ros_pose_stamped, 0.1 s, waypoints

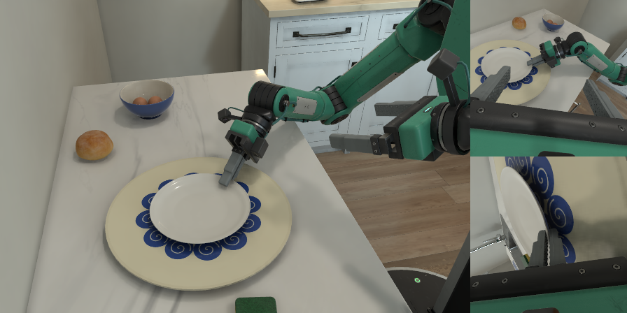R 622 -95 40, 58 58 -57, -39 -42 -82, 5. L 445 93 275, 47 -79 -39, -85 -53 4, 110. Camera 746 587 619, -17 -79 -60, -98 21 0
right_pose: {position: {x: 0.6216, y: -0.0953, z: 0.0401}, orientation: {x: -0.822, y: 0.333, z: -0.181, w: 0.425}}
right_gripper: {position: 0.0046}
left_pose: {position: {x: 0.4449, y: 0.0928, z: 0.2750}, orientation: {x: 0.734, y: -0.398, z: 0.473, w: 0.281}}
left_gripper: {position: 0.1100}

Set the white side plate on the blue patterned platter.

right_pose: {position: {x: 0.6215, y: -0.0947, z: 0.0404}, orientation: {x: -0.822, y: 0.334, z: -0.179, w: 0.425}}
right_gripper: {position: 0.0146}
left_pose: {position: {x: 0.4450, y: 0.0934, z: 0.2750}, orientation: {x: 0.734, y: -0.398, z: 0.473, w: 0.281}}
